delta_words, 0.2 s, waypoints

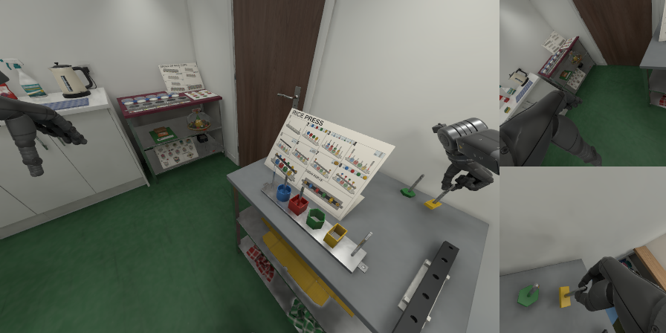R 690 404 404, 0 100 0, 97 0 -24, 0, tips 15 38 124, 16 58 125, 7 45 65, -10 41 58, -22 41 52. L -409 205 302, 0 100 0, 10 0 -100, 96, tips 15 12 123, 21 -106 124, 4 -106 125, -13 -107 122, -28 -104 102. Base. Head -6 33. Camera 530, 1 62 78, 100 -1 0

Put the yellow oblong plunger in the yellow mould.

R left 1 near 1t501507498i501494498m500500500r500500500l501500501 L right 0 B500500500
